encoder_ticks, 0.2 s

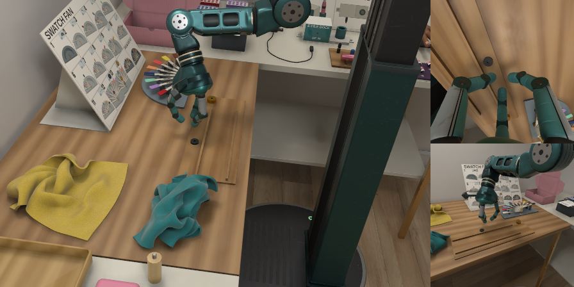R joints -11 4 81 33 -104 60, 352 108 58, 4 -2 -100, 68 -73 4, 26, tips 0 -22 152, 18 10 152, -19 11 153. Torso joints 834. Base. Camera 196 1151 766, 6 -80 -60, -99 -13 7
1924,2095,2964,2422,866,2734,26,0,-22,152,18,10,152,-19,11,153,834,0,0,2048

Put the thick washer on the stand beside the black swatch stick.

1882,2071,2977,2475,947,2859,26,0,-22,152,18,10,152,-19,11,152,834,0,0,2048
